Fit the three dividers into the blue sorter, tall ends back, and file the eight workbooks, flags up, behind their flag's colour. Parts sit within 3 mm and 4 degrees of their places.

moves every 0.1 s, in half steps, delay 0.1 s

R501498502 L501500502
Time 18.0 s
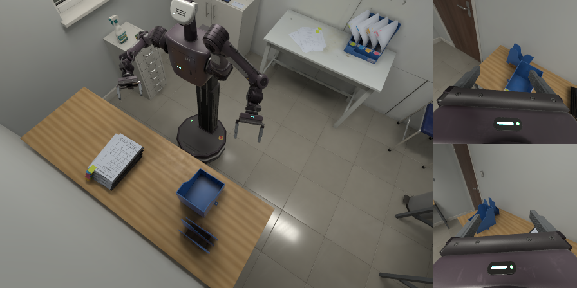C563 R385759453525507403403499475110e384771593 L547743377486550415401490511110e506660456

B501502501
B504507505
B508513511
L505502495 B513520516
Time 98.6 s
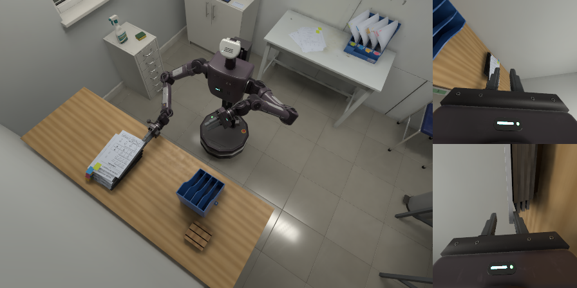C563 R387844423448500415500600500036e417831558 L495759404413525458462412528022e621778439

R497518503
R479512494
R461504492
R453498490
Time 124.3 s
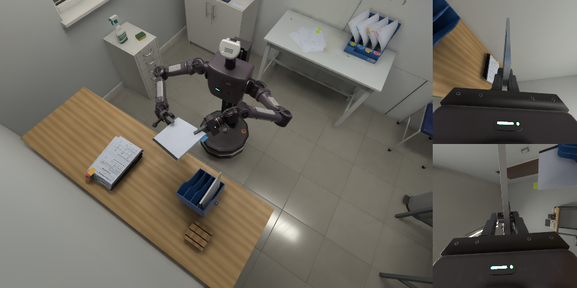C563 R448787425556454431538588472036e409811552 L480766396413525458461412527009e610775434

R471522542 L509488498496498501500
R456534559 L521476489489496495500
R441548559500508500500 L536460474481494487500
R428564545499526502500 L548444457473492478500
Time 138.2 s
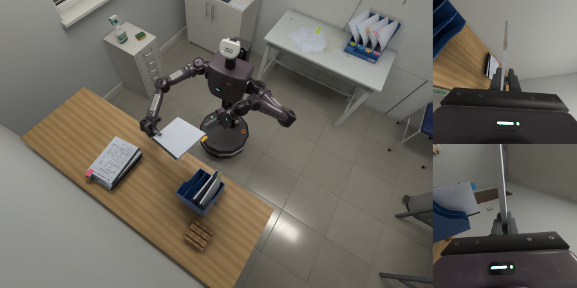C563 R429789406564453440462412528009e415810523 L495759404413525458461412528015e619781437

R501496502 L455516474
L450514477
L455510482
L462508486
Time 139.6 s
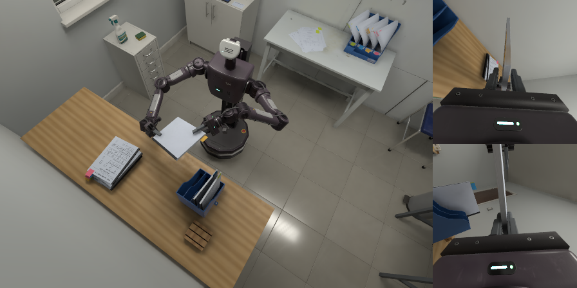C563 R429789406564453440462412528009e415810523 L479764396412525459462412528027e606781431

hold
hold
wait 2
R503496503500500500527
hold
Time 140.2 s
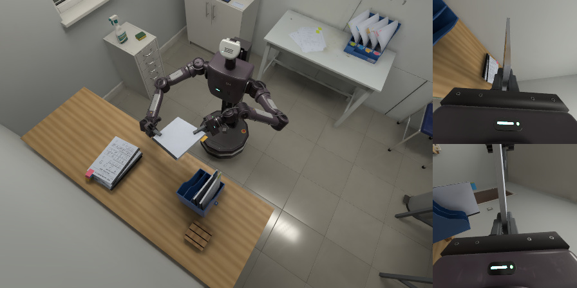C563 R429789406564453440462412528009e415810523 L479764396412525459462412528009e606781431

hold
hold
L501492502
hold
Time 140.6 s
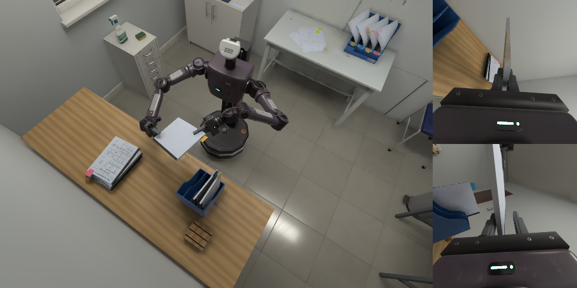C563 R429788406564453440462412528036e415810523 L479765396413527459460413528009e606781431

R495504511
R482514522
R463526540 L506490500496500501500
R444538556 L512484493489498495500
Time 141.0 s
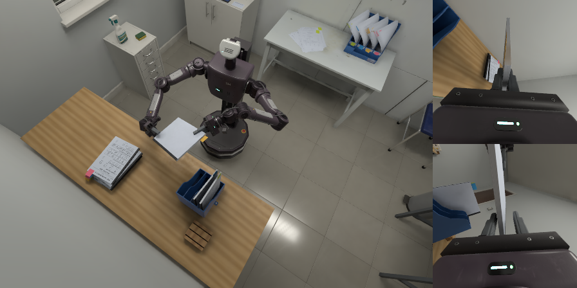C563 R427790408564453440462412528036e414811525 L479765395413527459460413528009e606781431

R421542556509500496500 L519472482481494487500
R399534540525500490500 L528462470473492476500
R384524526534506490500 L531450459468492471500
R379524520536516495500 L536438447465492468500
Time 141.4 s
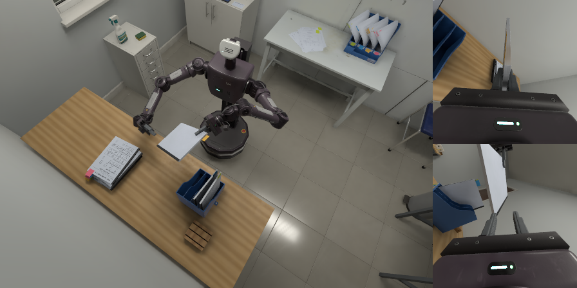C563 R410799418562456435458411520036e413815531 L483760391418532452448423537009e604775432

R380528518535524501500 L534430441463492468500
R379534522533532507500 L531422436462492465500
R379542527529538514500 L526416432463492466500
R382552531526542519500 L521408429463492466500
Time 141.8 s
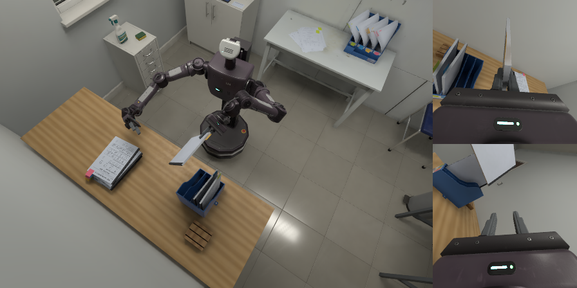C563 R383806422549475417459409503036e410809536 L490747378432539438427454551009e596761435

R393560532522546520500 L514412431465494466500
R402566536519550522500 L505420439471498470500
R413574539515552522500 L503434455477500477500
R427578543512552524500 L501452471483500487500
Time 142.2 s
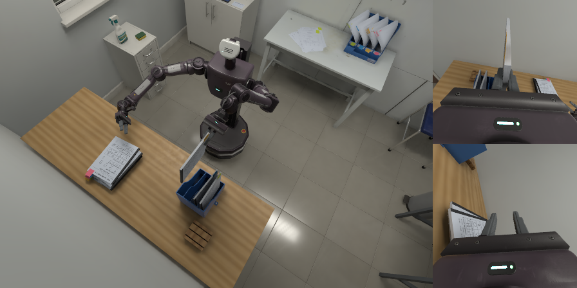C563 R358819429519496402473404498036e407802546 L492729363446540426417489555009e581746442

R440584547510552523500 L500470484489500493500
R452588550507552522500 L502486492
R465586547503548519500
R477574540500542516500
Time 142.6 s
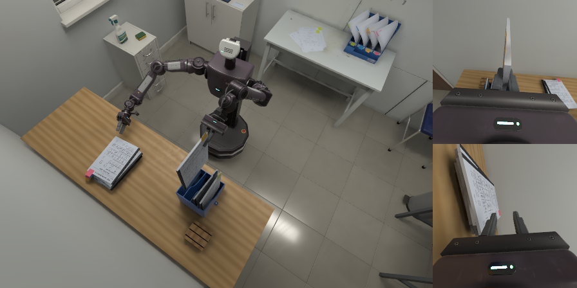C563 R343838439480504402490401498036e407801555 L491722358449539423417500555009e573742446

R488556532499532512500
R496540524498522508500 L504496501
R498520514498512506500 L503496503495500503500
R500506506499506502500 L503496503
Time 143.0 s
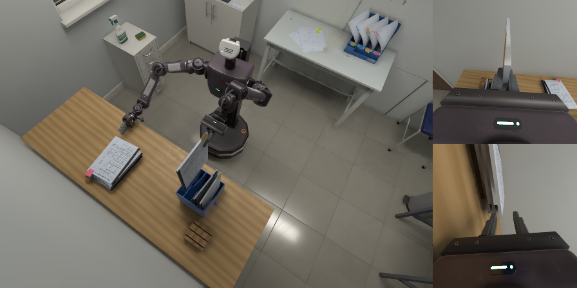C563 R339852446457501410499400500036e407806556 L491722358449539423417500555009e573742446

hold
hold
hold
hold
hold
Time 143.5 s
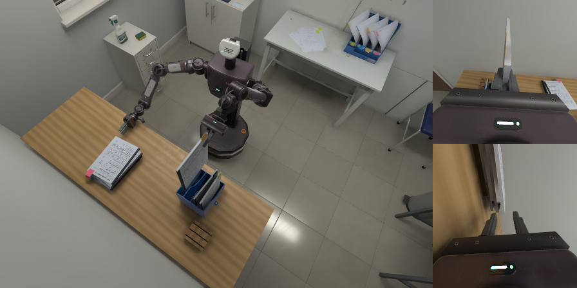C563 R339854447454500411500400500036e408807556 L491722358449538423417500555009e574742446

R504496499 L506494502
L508494502
hold
hold
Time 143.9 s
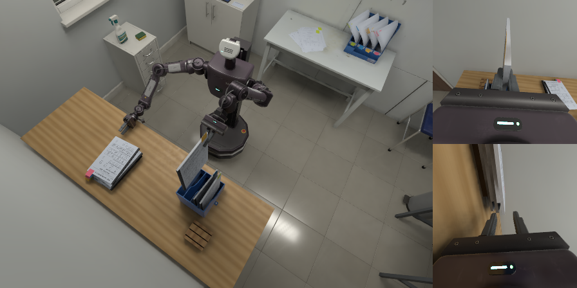C563 R339854447454500411500400500036e408807556 L492722358449538423417500555009e574742446

hold
R493498480 L504518501498498501500
R481496460499498502500 L502542501498494501500
R481496454 L502568499
R483498461500500500500 L502582501499498502500e541534469
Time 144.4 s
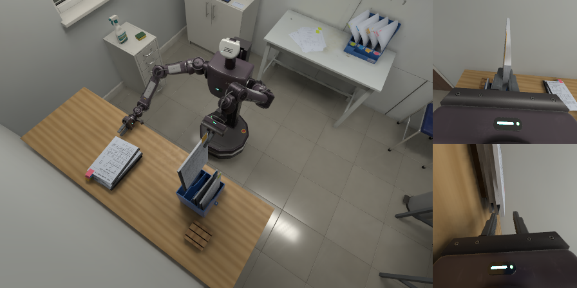C563 R337854442455500411500400500036e408809551 L492726358451537421415500553009e577745443

R490496475 L503594503499498502500e543542470
R496492491 L505600505
R500484500 L503604505
R504474501 L501604504
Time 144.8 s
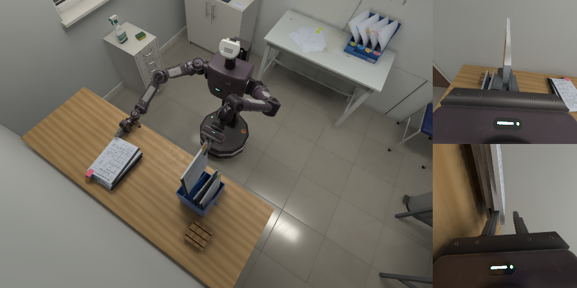C563 R334854436455500411500400500036e409811544 L491747358452537420414500552009e588754437

R507478512 L501604502
R511486521 L503604503498498499500
R516492527 L505602505
R518492527 L503602505e515538489
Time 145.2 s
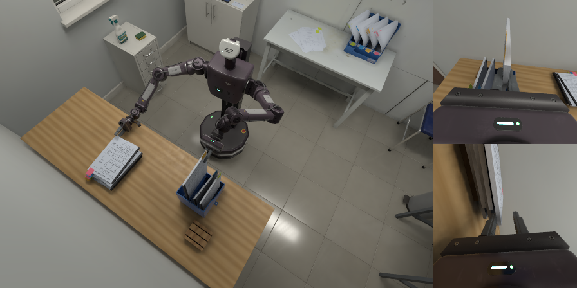C563 R335851438455500411500400500036e408808548 L491771358452537420414500551009e595765432

R516494527 L504602501
R514496524 L504598501499500502500
R514498524 L504586501
R514500524 L503570503
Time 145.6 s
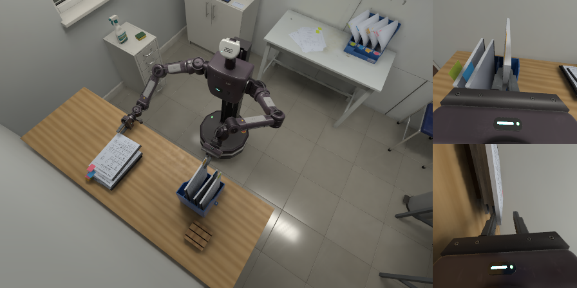C563 R337850443455500411500400500036e407806554 L491794358453537420414500551009e599774431

R510508517 L503548503
R507516504 L503532505
R511512482 L501514502
R516504463e502508461 L502504501
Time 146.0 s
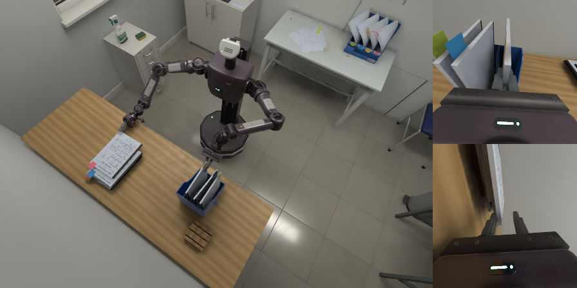C563 R339852447455500411500400500036e408806556 L491806358453537420414500551009e600779430

R518498455
R517496457
R515498473
R510496486
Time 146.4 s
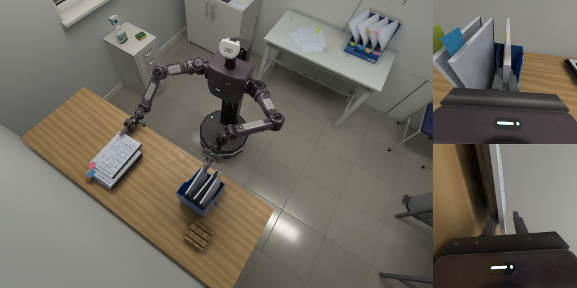C563 R342854437455500411500400500036e408808549 L491808358453537420414500551009e600779430

hold
L503494503
hold
hold
L501498502
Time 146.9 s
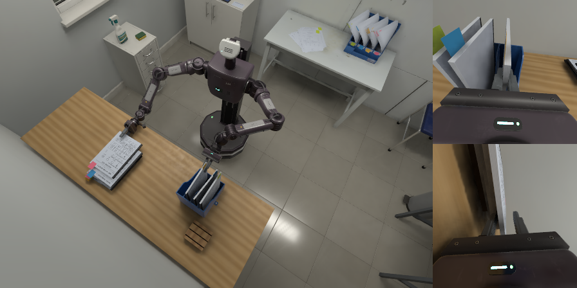C563 R343854435455500411500400500036e408808548 L491808358453537420414500551009e600779430

L501502504498498501500
L501504502
L503504503
L504504501
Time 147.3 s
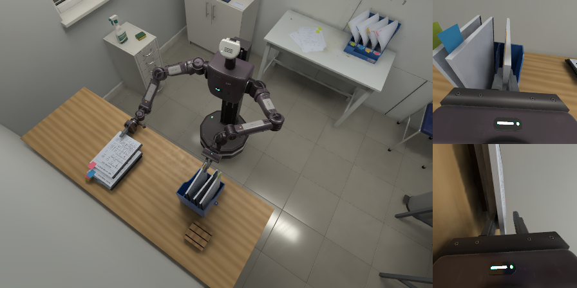C563 R343854435455500411500400500036e408808548 L491809358453537420414500550009e600780430

R504496501 L502504501498500499500
hold
hold
hold
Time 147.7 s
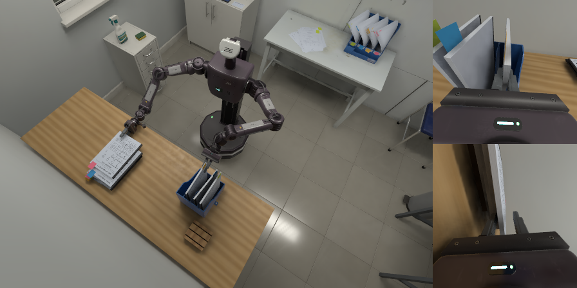C563 R343854436455500411500400500036e408808548 L491810358453537420414500550009e600780430

hold
L504498501498500501500
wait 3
R502496501500500500464 L502500501500500500510
L502500501500500500504
hold
R504496501
